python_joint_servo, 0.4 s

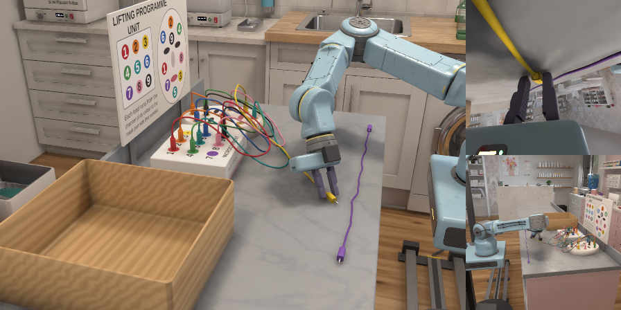R joints 35 76 80 122 -69 60 -74, 405 200 17, -36 45 -82, -79 -62 0, 20. Torso joints 507. Base. Camera 341 1142 554, 26 -86 -44, -96 -29 0
arm.servo_j([0.605, 1.327, 1.388, 2.122, -1.202, 1.047, -1.294])
arm.gripper.move(0.020)
torso.move(0.507)
base.move(0.000, 0.000, 0.000)

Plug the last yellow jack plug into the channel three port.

arm.servo_j([0.602, 1.329, 1.386, 2.117, -1.202, 1.047, -1.297])
arm.gripper.move(0.000)
